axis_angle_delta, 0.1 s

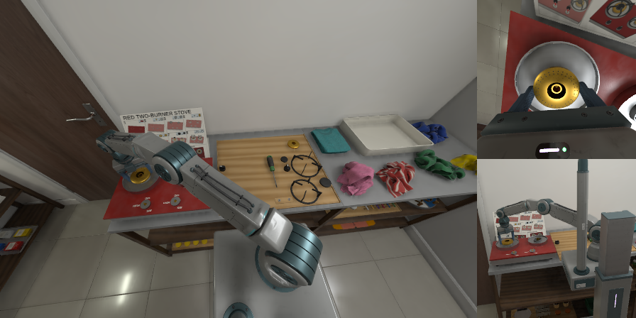R 467 582 114, 0 0 -100, 42 -91 0, 89. Base. Camera 0 144 759, 63 -6 -78, -9 -100 0

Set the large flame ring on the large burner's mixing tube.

position: 0.0 0.0 0.0; gripper: 10.8
base: 0.0 0.0 0.0
